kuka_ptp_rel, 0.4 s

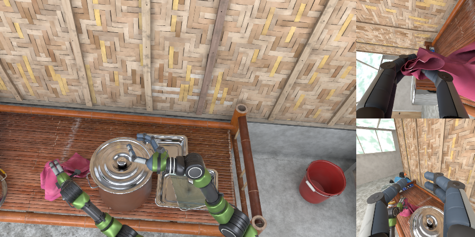R joints -59 109 36 41 -60 66, 450 496 773, 59 81 4, 81 -59 0, 35, tips 0 -27 146, 12 26 147, -12 26 146. L joints 62 65 66 17 -86 -14, 556 928 340, 76 65 -4, 0 -6 -100, 0, tips 0 6 144, 12 -6 147, -12 -8 148. Torso joints 89. Camera -176 384 1783, 60 -3 -80, 4 -100 7

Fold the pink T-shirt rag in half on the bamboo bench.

R: GRIP(34.8)
L: PTP_REL {A1 -5.01, A2 7.34, A3 -9.74, A4 -5.19, A5 8.19, A6 4.60}
